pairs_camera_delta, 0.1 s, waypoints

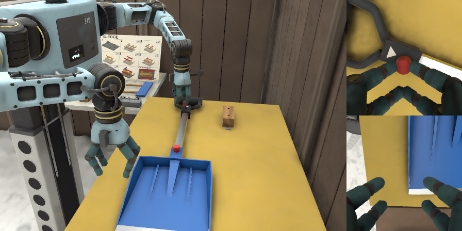R -142 125 698, 0 89 45, 99 6 -12, 50, tips 19 -33 130, 19 33 131, -19 33 131, -19 -33 131. L 34 -59 1194, 1 89 45, 23 44 -87, 13, tips 19 13 130, 19 -16 131, -19 -6 127, -19 3 126. Base. Camera 1409, 0 -89 -45

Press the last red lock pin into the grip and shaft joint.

R: position x=+1 y=+0 z=+0 rotation rx=-0.4 ry=+0.1 rz=-0.1 grip=+1 thumb thumb_x=+0 thumb_y=+1 thumb_z=+0 index index_x=+0 index_y=+0 index_z=+0 middle middle_x=+0 middle_y=+0 middle_z=+0 | L: position x=-3 y=+7 z=+4 rotation rx=+0.0 ry=-0.1 rz=+0.2 grip=-13 thumb thumb_x=+0 thumb_y=-33 thumb_z=-21 index index_x=+1 index_y=+49 index_z=-41 middle middle_x=+0 middle_y=+35 middle_z=-32 ring ring_x=+0 ring_y=-35 ring_z=-32 | base forward=+0 left=+0 turn_left=+0.0
